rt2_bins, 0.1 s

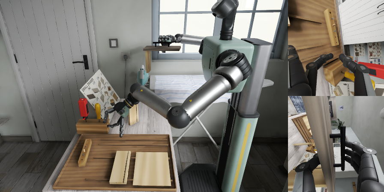R 377 -342 458, 28 96 -2, 2 1 100, 47, tips 0 -35 145, 23 30 146, 0 30 146, -23 30 146. L 702 189 130, 73 29 -62, 68 -22 69, 14, tips 0 17 145, 23 -102 130, 0 -15 146, -23 -103 129. Base. Camera 453 1106 725, 4 -91 -42, -100 -4 -2

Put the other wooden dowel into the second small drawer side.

0 128 128 128 128 128 128 189 128 128 128 128 128 128 128 128 128 128 128 128 133 132 127 139 136 127 224 128 128 128 128 128 128 128 128 128 128 128 128 128 128 128
